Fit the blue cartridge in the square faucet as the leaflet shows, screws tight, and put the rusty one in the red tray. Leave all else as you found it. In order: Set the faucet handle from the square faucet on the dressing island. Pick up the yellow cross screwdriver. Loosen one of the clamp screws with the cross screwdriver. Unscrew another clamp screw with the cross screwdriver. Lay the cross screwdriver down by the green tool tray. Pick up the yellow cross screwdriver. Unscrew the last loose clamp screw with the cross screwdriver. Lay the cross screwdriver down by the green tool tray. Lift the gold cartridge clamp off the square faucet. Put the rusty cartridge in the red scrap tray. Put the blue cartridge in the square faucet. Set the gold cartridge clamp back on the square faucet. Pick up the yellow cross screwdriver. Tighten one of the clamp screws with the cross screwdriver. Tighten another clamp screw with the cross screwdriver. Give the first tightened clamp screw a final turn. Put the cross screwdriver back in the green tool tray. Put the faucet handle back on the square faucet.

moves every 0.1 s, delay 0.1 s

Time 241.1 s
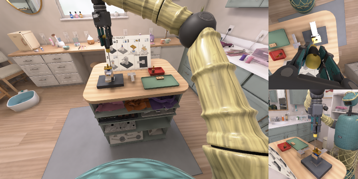C541 R455541413499600500417500556031e548517355

R498504503500553499500
R498504503500553499500
R498504503500554499500
R498504503500554499500
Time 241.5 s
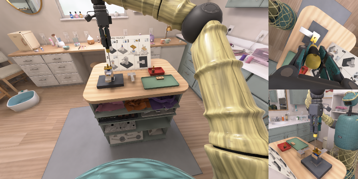C541 R455541412499600500481500598031e548512352

R498504503500554499500
R498504503500554499500
R498504503500553499500
R498504503500554498500
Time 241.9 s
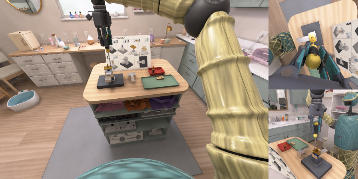C541 R455541413499600500557501582031e546506348

R498504503500555498500
R499504503500556499500
R499504503500556499500
R499504503500555498500
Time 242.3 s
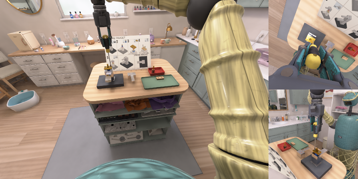C541 R455541413499600500599501514031e544500344

R498504502500556498500
R499504502500556498500
R499504502500556498500
R499504503499556498500
